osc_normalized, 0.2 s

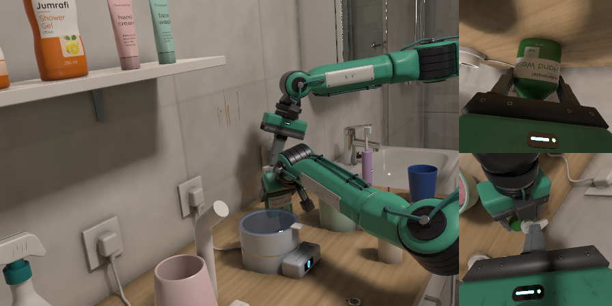R 769 199 164, 22 29 -93, 64 67 37, 0. L 773 191 65, 59 -48 -65, 62 79 -2, 76. Camera 191 1110 488, 60 -76 -26, -80 -60 -11

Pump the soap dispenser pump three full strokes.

[0.001, 0.000, 0.043, 0.000, 0.000, 0.000, 1.00, 0.000, 0.000, 0.000, 0.000, 0.000, 0.000, -0.20]
